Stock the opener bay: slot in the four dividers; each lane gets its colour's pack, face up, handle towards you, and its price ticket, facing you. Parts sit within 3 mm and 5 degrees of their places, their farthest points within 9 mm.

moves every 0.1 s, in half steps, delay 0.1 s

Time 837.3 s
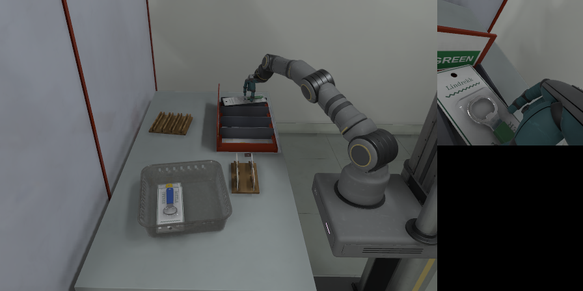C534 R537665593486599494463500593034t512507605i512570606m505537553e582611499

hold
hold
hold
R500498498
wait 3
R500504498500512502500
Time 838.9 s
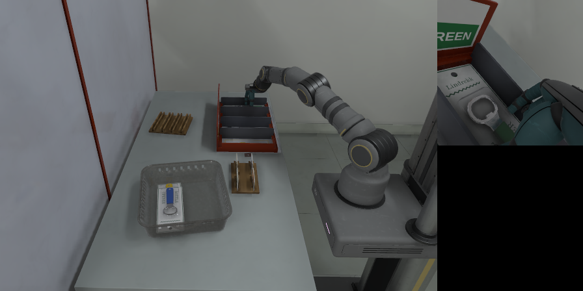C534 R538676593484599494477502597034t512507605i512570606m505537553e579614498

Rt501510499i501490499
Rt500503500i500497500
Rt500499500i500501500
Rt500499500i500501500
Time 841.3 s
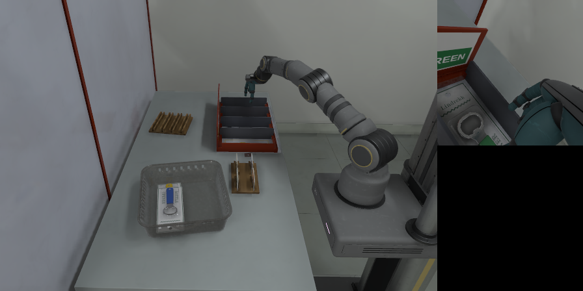C534 R537663592484599494475502597041t512502605i513576606m505536562e579610497

R442416373500458500500
R432444352500452500500
R427466342500448500500
R425484336500446500500
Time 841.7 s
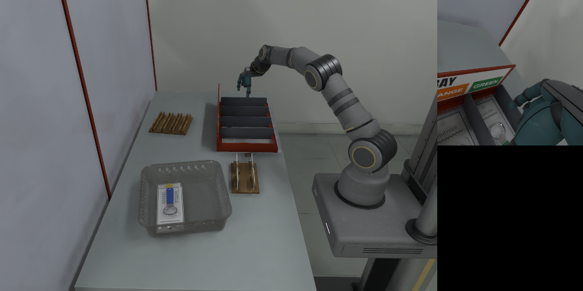C534 R528650573485599491455501589045t512500605i513578606m505536562e580595485

R423494336498446500500
R423500334498446500500
R423502336498446500500
R423502336500446500500
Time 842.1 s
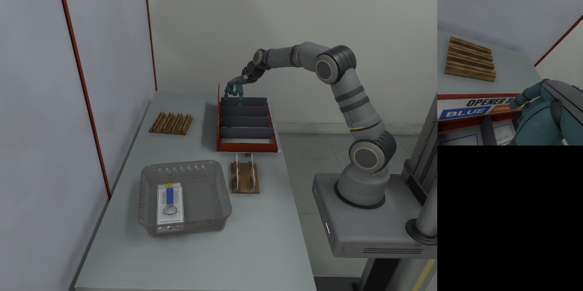C534 R516649547488598487432501573045t512500605i513578606m505536562e583584474

R423502336500446500500
R425502336500446500500
R425502336498446500500
R425502336498446500500
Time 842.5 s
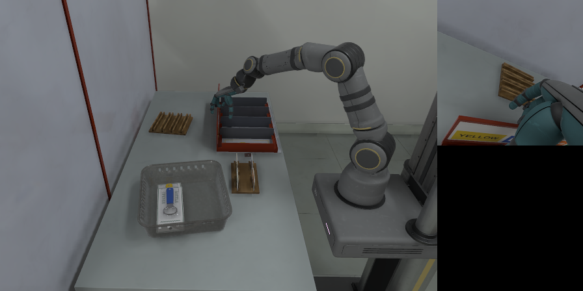C534 R505650522492599485413501550045t512500605i513578606m505536562e585580466

R425504336498446500500
R425502336498446500500
R425502336498446500500
R423502336498446502500
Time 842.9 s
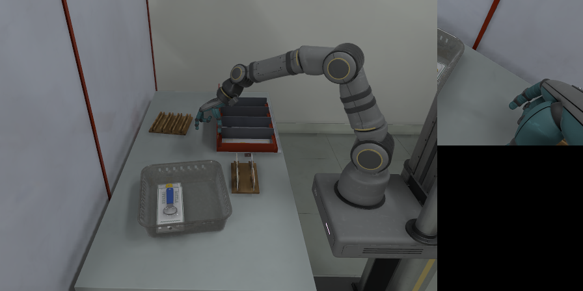C534 R493650496497598483403501523045t512500605i513578606m505536562e584579462

R423504338500446502500
R425508338500448502500
R427512342500448500500
R430518346498450500500
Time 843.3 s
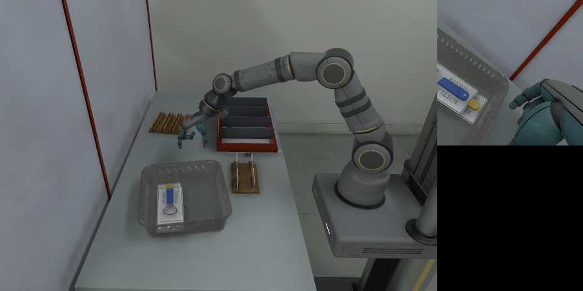C534 R481651471501599483400501494045t512500605i513578606m505536562e578581460

R432530354498452500500
R437546365498456502500
R445566383498462502500
R458578409498470502500
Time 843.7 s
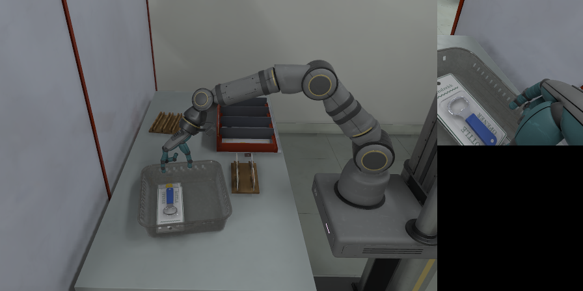C534 R471656448506598483405501469045t512500605i513578606m505536562e568588457

R472578440
R485562467500490500500
R495538486
R500518496500498500500
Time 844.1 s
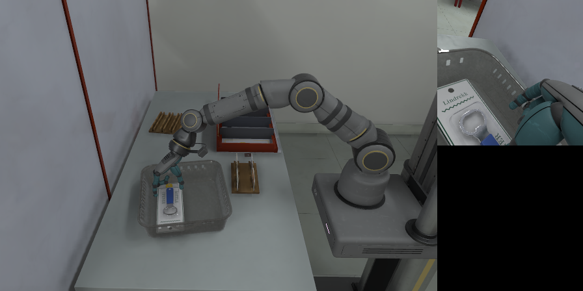C534 R466667438508598484409500459045t512500605i513578606m505536562e560597456

hold
R500500502
hold
R500500502
R500510502
